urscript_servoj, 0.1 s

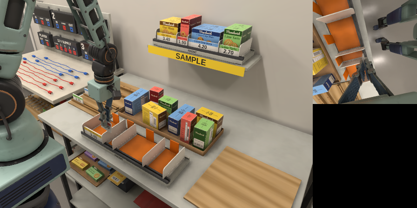R joints 22 20 22 140 -1 22 -91, 335 28 151, -1 12 -99, -100 -2 1, 3. Torso joints 438. Base. Camera -111 -559 665, 67 52 -52, 61 -79 -1
servoj([0.3822, 0.3502, 0.3892, 2.4421, -0.0217, 0.3834, -1.5837])
rq_move(249)
set_torso([0.438])
set_base([0.000, 0.000, 0.0000])

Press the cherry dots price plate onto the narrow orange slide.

servoj([0.3794, 0.3888, 0.3752, 2.4500, -0.0359, 0.3368, -1.5846])
rq_move(255)
set_base([0.000, 0.000, -0.0001])
